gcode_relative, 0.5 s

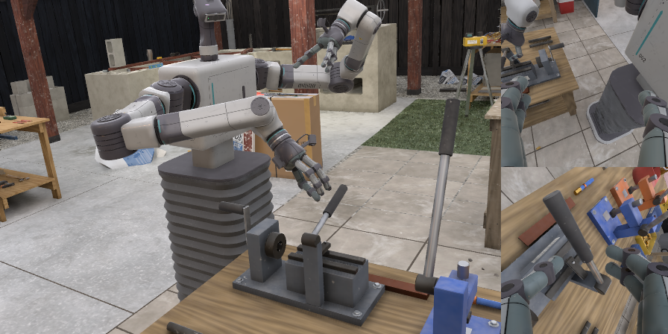R 598 -360 264, 68 -8 -73, 58 -55 60, 50, tips 0 -34 146, 12 33 147, -12 33 147. L 379 57 515, -31 -72 -62, -92 40 -1, 126, tips 0 75 145, 12 -74 147, -12 -74 147. Camera 1112 -1353 704, -55 77 -31, 83 56 -9

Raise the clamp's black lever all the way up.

T1 G91 G1 X37.3 Y20.7 Z-24.7 A-14.0 B-1.5 C8.2 S50.4
T2 G91 G1 X0.3 Y0.6 Z-0.1
